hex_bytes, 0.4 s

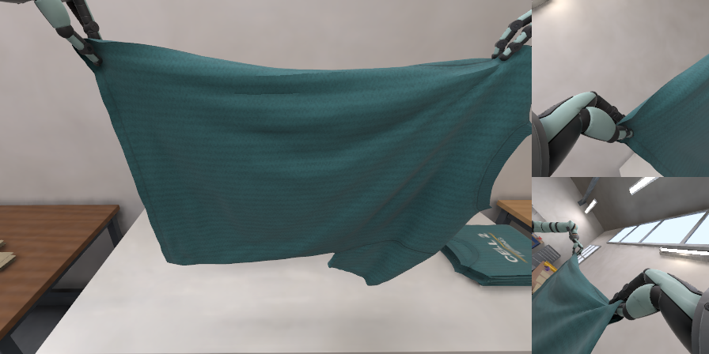R 347 3 407, -69 65 32, -59 -76 27, 0, tips 9 34 104, 18 37 104, 3 42 107. L -240 2 404, 26 89 37, -16 42 -89, 0, tips 13 -30 106, 18 -42 105, 4 -39 105. Base. Head 0 25. Camera 1526, 0 45 90, 100 0 0

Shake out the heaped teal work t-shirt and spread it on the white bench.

81A7FD7F4800800800FFF8008008008008008008008008008088167F0800800800FFF8008008008008008008008008004A9800801800800
